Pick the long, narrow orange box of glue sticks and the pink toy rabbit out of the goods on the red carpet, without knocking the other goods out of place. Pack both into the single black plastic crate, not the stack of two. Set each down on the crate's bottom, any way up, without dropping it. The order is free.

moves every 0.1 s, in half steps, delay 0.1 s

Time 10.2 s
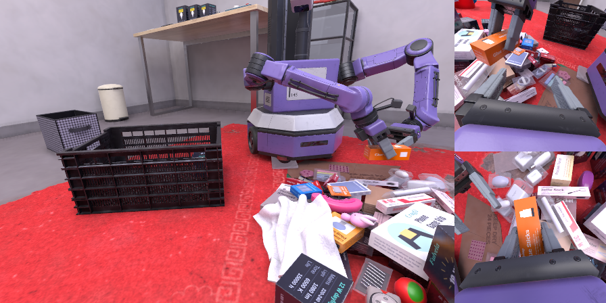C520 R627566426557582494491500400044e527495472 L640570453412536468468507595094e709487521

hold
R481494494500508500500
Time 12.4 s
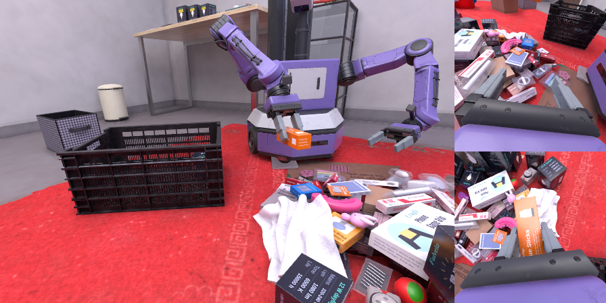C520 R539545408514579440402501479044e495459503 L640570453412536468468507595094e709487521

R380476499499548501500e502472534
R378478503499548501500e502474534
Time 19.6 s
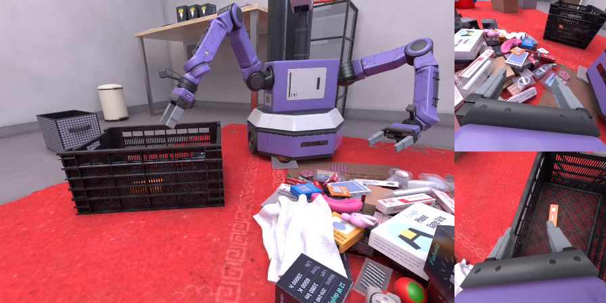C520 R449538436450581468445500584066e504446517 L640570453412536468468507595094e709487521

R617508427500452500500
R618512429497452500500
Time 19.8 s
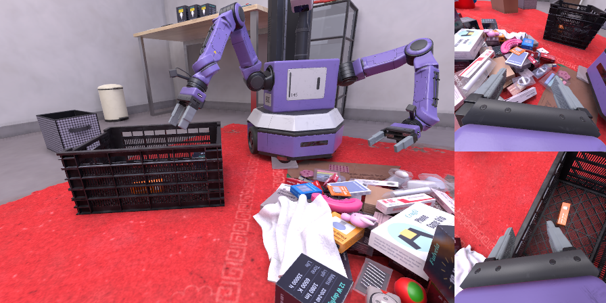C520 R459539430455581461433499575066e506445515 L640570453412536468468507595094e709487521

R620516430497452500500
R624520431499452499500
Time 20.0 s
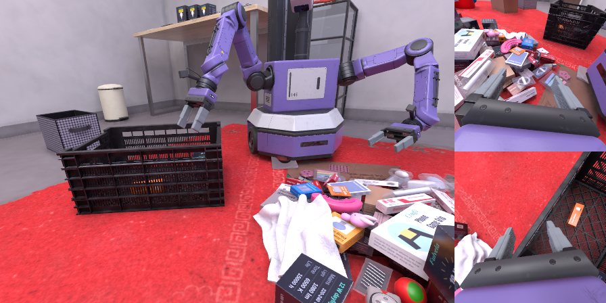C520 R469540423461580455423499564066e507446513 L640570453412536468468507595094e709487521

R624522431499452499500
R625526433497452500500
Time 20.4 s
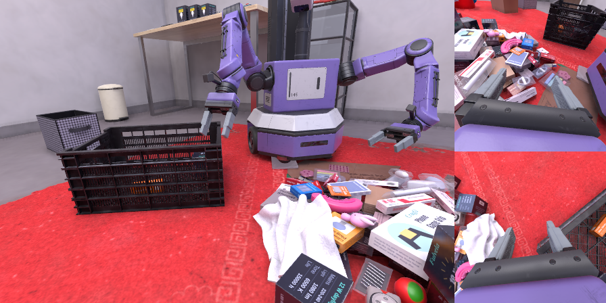C520 R491544411476580445408499540066e508449507 L640570453412536468468507595094e709487521

R627532437497454497500
R627534437496454499500
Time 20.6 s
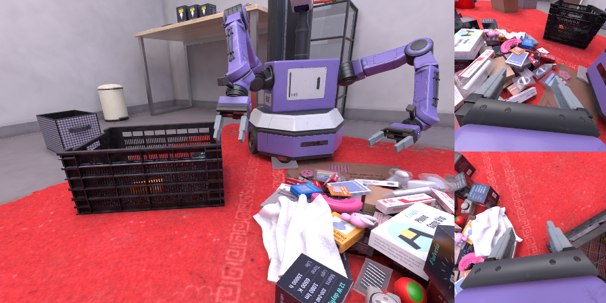C520 R502547405484579441403499526066e509452502 L640570453412536468468507595094e709487521

R626536438496454499500
R627538440496454499500
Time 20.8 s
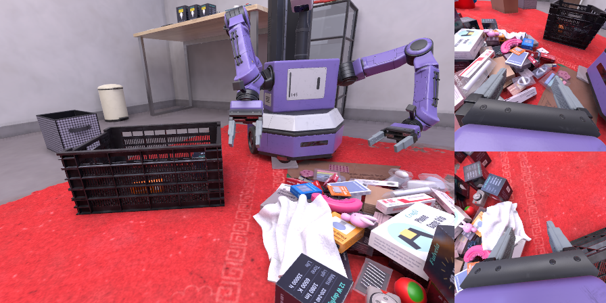C520 R513550400492579439401500513066e510455497 L640570453412536468468507595094e709487521

R626538441497454497500
R626538441497454497500
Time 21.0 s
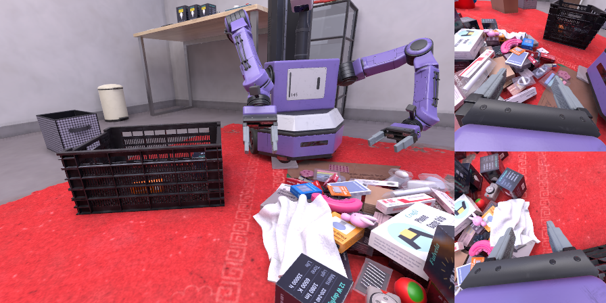C520 R525553394501578438400499498066e509460492 L640570453412536468468507595094e709487521

R624540443496454499500
R624540443496454499500
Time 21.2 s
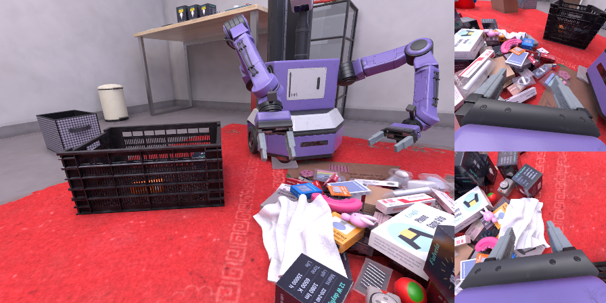C520 R536556389510578438401500484066e508467487 L640570453412536468468507595094e709487521

R623542444496454496500
R619540446496456496500
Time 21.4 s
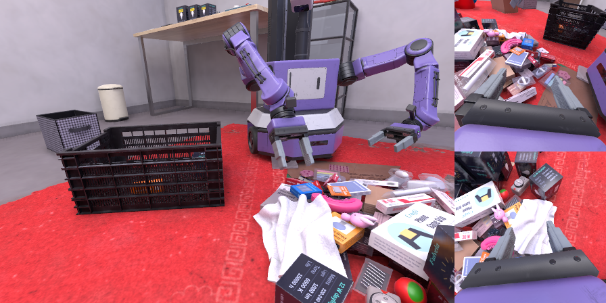C520 R550561383521577440406500467066e508476482 L640570453412536468468507595094e709487521

R609540450496460496500
R597534458497466497500
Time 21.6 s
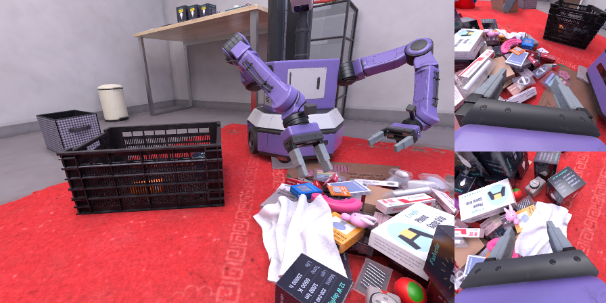C520 R558564379527577442409500458066e509486477 L640570453412536468468507595094e709487521

R580530465497470497500
R559522473497478497500
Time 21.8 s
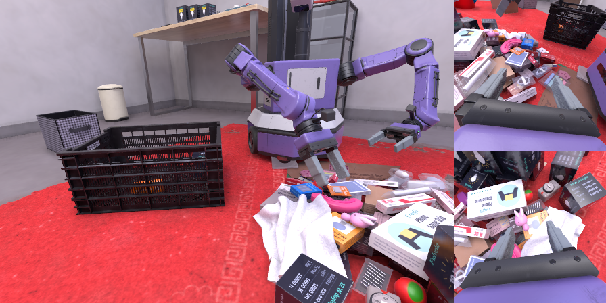C520 R568567375534576445415500447066e512494474 L640570453412536468468507595094e709487521

R539516481499484499500
R521510489499492499500
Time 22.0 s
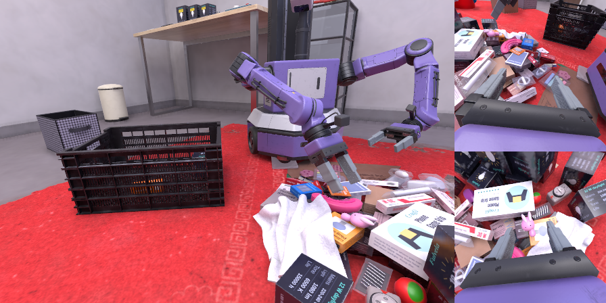C520 R572569373538576447418500442066e515499473 L640570453412536468468507595094e709487521

hold
hold
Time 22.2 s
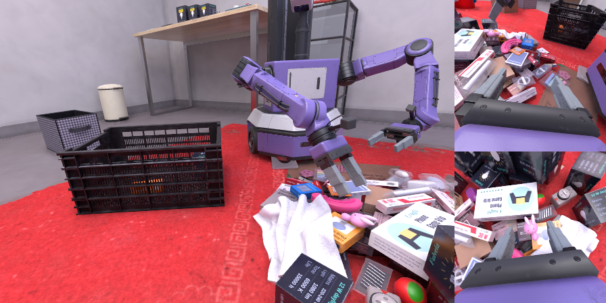C520 R573569373539576447419500441066e516500472 L640570453412536468468507595094e709487521

hold
hold
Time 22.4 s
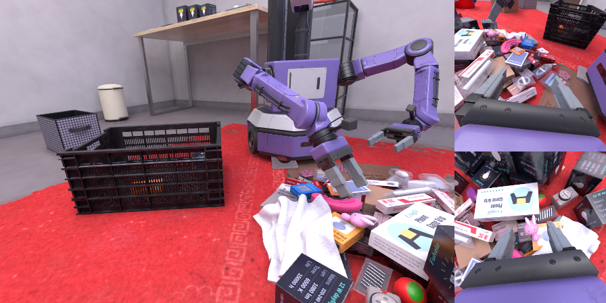C520 R573569373539575447419500441066e516500472 L640570453412536468468507595094e709487521

R506514497500502500500
R511530491500506500500
R518548486500508500500
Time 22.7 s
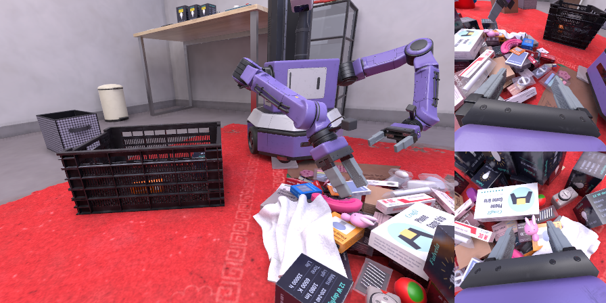C520 R574571372539576447419500442066e517502472 L640570453412536468468507595094e709487521

R519556482500508500500
R519560482
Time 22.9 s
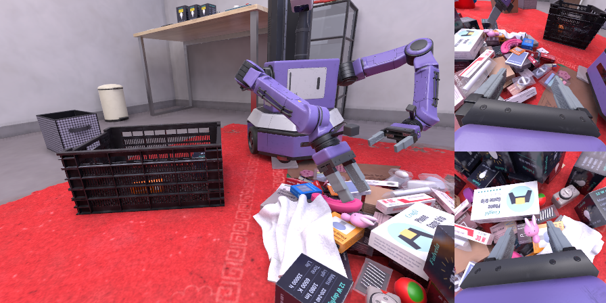C520 R575575371537576446417500444066e521505471 L640570453412536468468507595094e709487521

R516558482
R512552487
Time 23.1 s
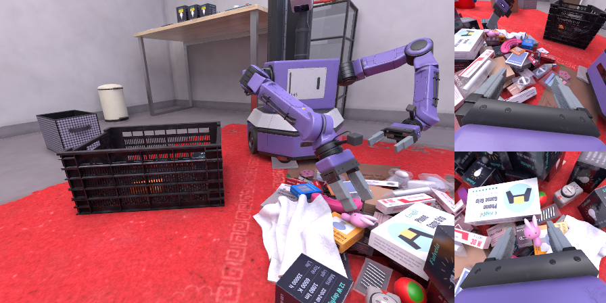C520 R577582369536576446417501445066e525511471 L640570453412536468468507595094e709487521

R508544488
R505532491
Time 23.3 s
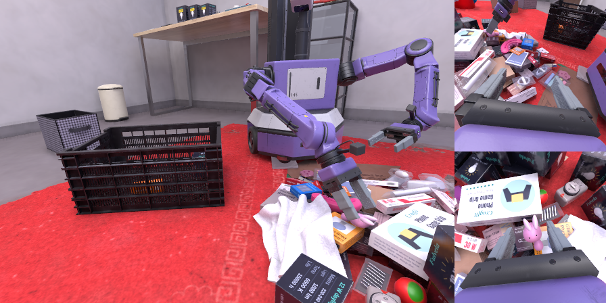C520 R578586368536576446417501445066e529515471 L640570453412536468468507595094e709487521

R503520494
R503510497
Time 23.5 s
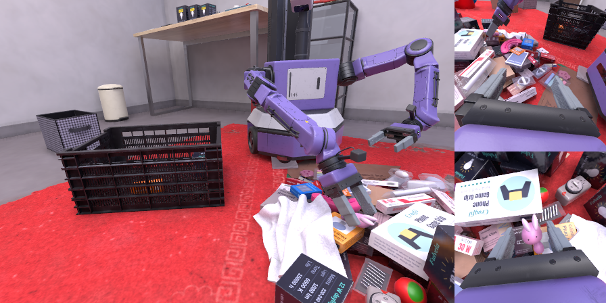C520 R578588367536576446417501445066e531518471 L640570453412536468468507595094e709487521

hold
hold
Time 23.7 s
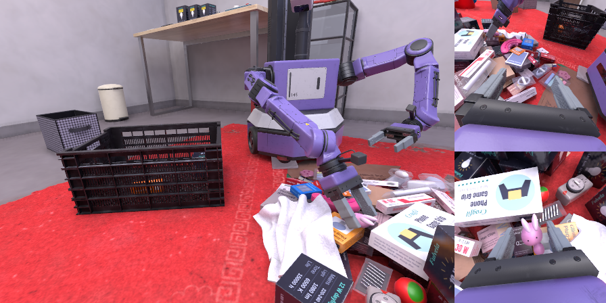C520 R579589367536576446417501445066e531519471 L640570453412536468468507595094e709487521

hold
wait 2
R500500500500500500462
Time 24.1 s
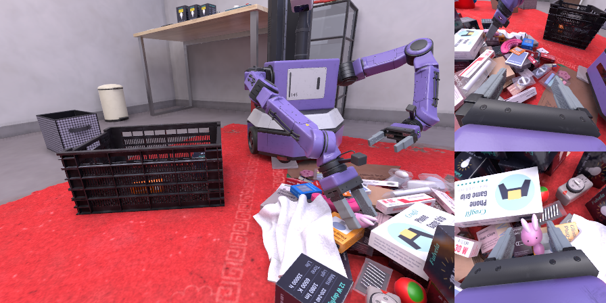C520 R579589367536576446417500445066e531519471 L640570453412536468468507595094e709487521

hold
hold
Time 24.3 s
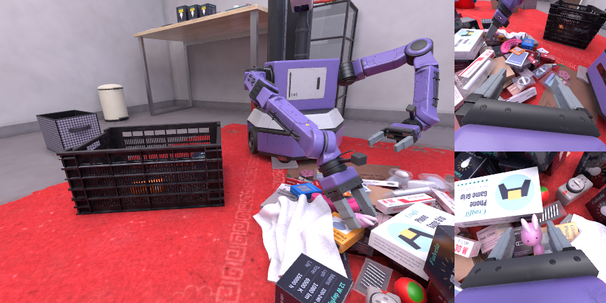C520 R579589367536576446417500445042e531519471 L640570453412536468468507595094e709487521

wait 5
R500494500
R500484503
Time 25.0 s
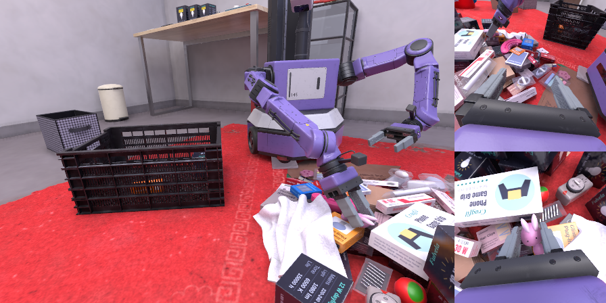C520 R579589367536576446417500445041e531519471 L640570453412536468468507595094e709487521

R499470504
R496456507
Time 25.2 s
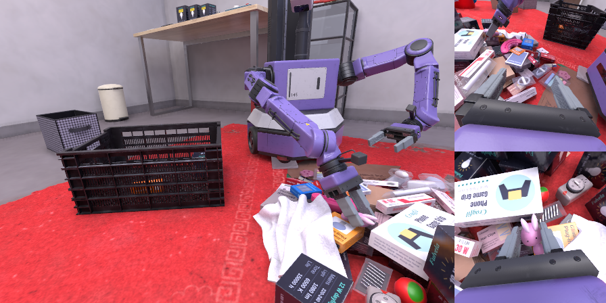C520 R579587367536576445417500445041e530516471 L640570453412536468468507595094e709487521

R495438512e467434497 Le500500500
R495422514
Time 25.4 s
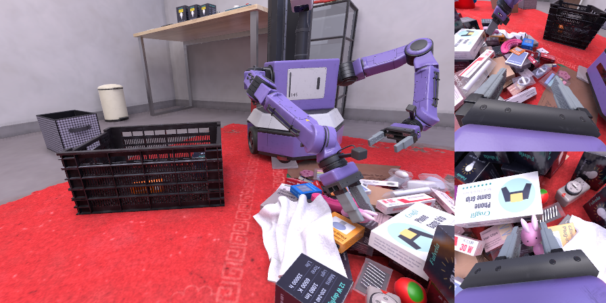C520 R578583368536575445416500445041e527511471 L640570453412536468468507595094e709487521

R495414517
R495412517
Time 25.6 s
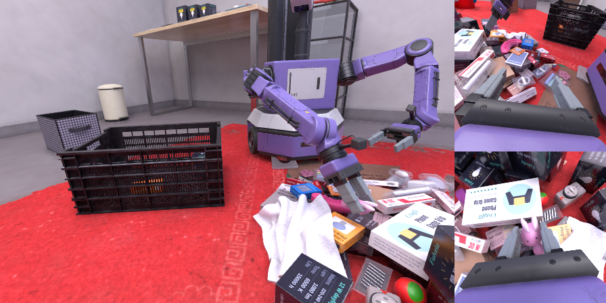C520 R578576369536575445416500445041e523504471 L640570453412536468468507595094e709487521

R497418516
R496428513
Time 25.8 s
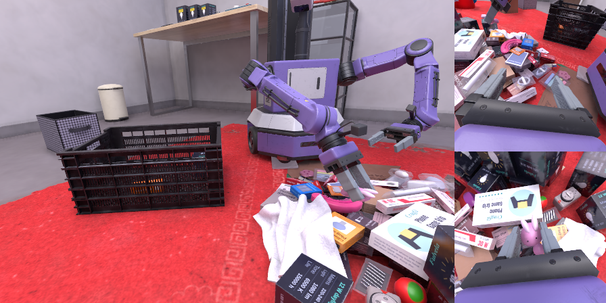C520 R578568371536575445416500445041e521498472 L640570453412536468468507595094e709487521

R496448510
R497472506
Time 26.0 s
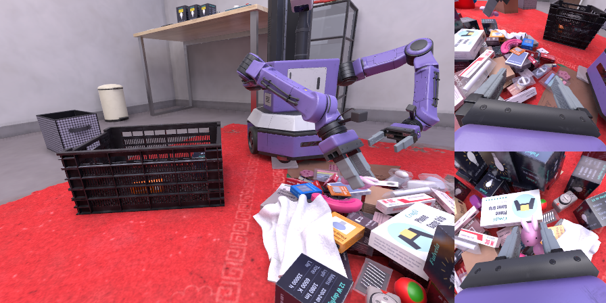C520 R577562372536575445416500445041e519494473 L640570453412536468468507595094e709487521

hold
hold
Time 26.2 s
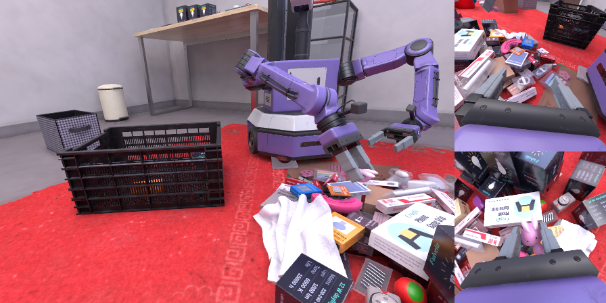C520 R577560372536576445416500445041e519493473 L640570453412536468468507595094e709487521

hold
R475494504500506500500
R448490507500514500500
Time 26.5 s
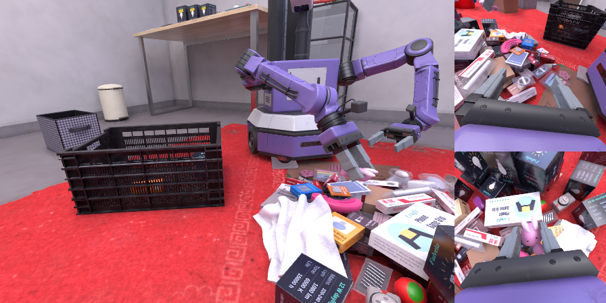C520 R577560372536576446416501445041e518493473 L640570453412536468468507595094e709487521

R419482513500520500500
R402480516501524501500e455444526
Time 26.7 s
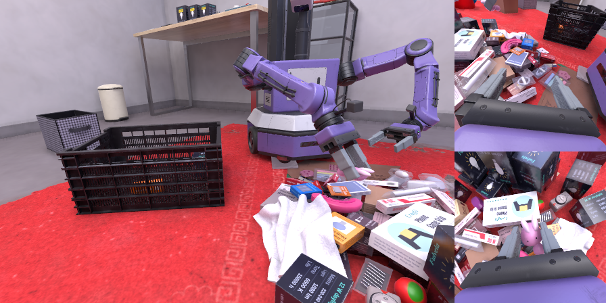C520 R570559373533575443413500451041e514489475 L640570453412536468468507595094e709487521

R385478520501528501500
R372476522503532503500
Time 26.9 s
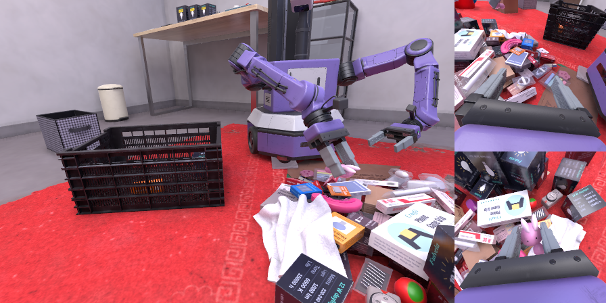C520 R563557375529576441410500456041e510484478 L640570453412536468468507595094e709487521

R365476524504534501500
R362474524503534500500
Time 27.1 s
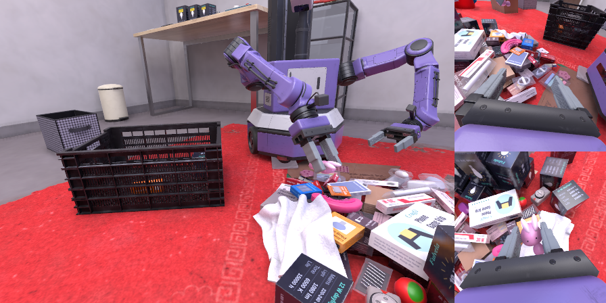C520 R551555377523576439406500465041e505479481 L640570453412536468468507595094e709487521

R363474527503534500500
R363474527501534501500e461456546
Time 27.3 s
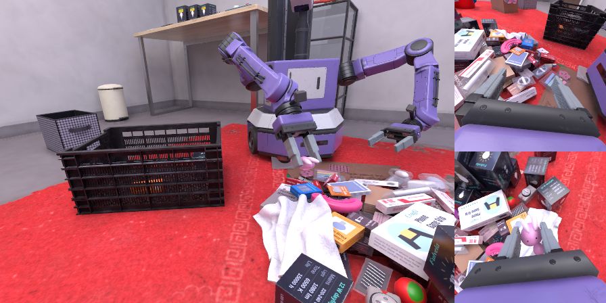C520 R539553379517576438403501475041e500475485 L640570453412536468468507595094e709487521

R364476531503534503500e468458547
R363476533503536503500
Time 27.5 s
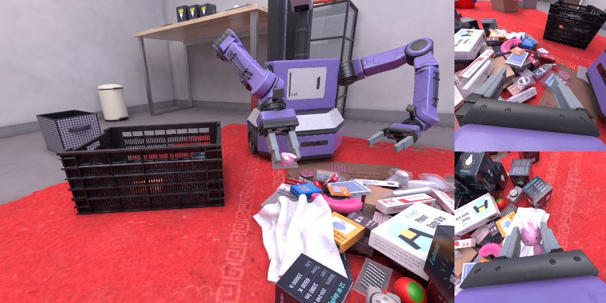C520 R527550382510577436401501485041e497471490 L640570453412536468468507595094e709487521

R365476537503536500500
R365476540503536500500
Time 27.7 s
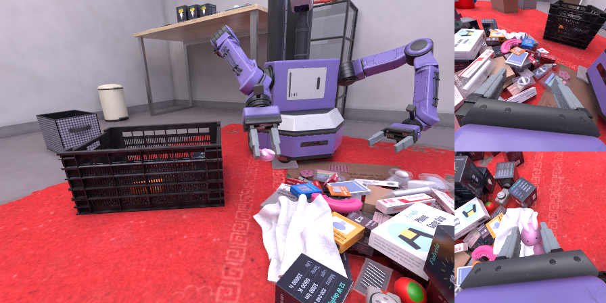C520 R515548385503577436400501495041e494469494 L640570453412536468468507595094e709487522

R365476542501536501500
R365476545503538503500e477472547
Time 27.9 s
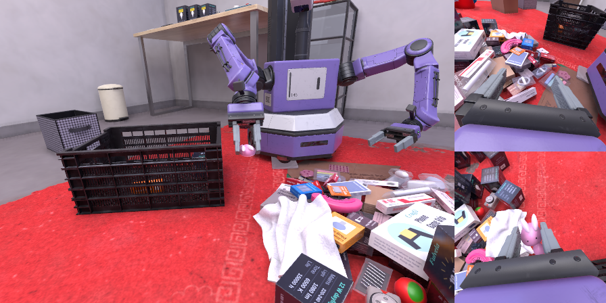C520 R503546388497577437400501506041e490467499 L640570453412536468468507595094e709487521

R367478549501538501500e481472545
R367478552501538501500e483476546
